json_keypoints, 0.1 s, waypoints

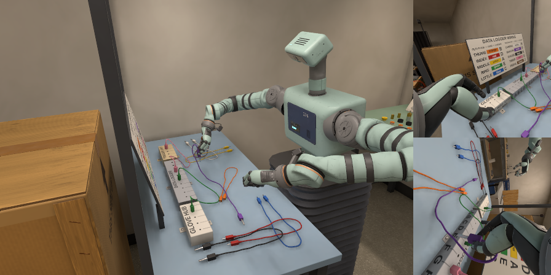R 483 -209 969, 56 -8 -82, 14 99 0, 4, tips 13 27 105, 13 50 105, 6 38 53. L 439 242 1057, 1 -64 -77, -95 25 -21, 14, tips 13 -20 104, 13 -58 105, 5 -36 62. Base. Camera 768 889 1535, -26 -88 -40, -95 30 -5
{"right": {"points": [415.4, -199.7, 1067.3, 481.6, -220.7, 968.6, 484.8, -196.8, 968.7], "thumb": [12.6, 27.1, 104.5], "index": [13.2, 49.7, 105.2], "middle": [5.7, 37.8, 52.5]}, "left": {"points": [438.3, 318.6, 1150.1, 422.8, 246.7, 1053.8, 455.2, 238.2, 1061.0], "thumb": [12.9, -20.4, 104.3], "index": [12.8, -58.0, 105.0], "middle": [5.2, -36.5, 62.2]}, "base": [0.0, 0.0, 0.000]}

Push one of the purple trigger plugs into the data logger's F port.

{"right": {"points": [422.3, -200.5, 1064.9, 488.7, -219.4, 966.2, 491.5, -199.6, 966.3], "thumb": [12.9, 38.1, 101.4], "index": [14.8, 38.9, 101.4]}, "left": {"points": [439.0, 317.7, 1150.1, 423.3, 245.9, 1053.8, 455.8, 237.2, 1061.0], "thumb": [13.0, -20.5, 104.3], "index": [13.1, -58.3, 105.1], "middle": [5.6, -36.5, 63.1]}, "base": [0.4, -0.8, 0.000]}
